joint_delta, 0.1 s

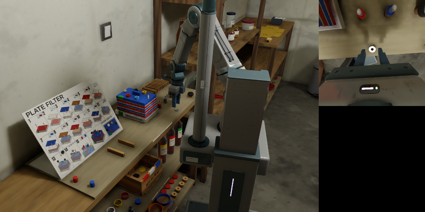R joints -57 33 -10 121 14 26 -38, 346 322 57, 0 1 -100, 96 -28 0, 37. Torso joints 528. Base. Camera -1087 77 833, 85 20 -48, 23 -97 0

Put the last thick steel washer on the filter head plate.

R507514503503502486498500 B500500500
